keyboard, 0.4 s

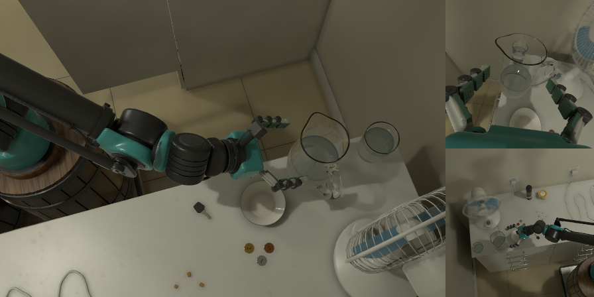R 137 925 311, 84 50 22, 25 0 -97, 116. Camera 1106, -2 95 32, 100 2 0

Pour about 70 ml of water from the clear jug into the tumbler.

> d20 f15 w4
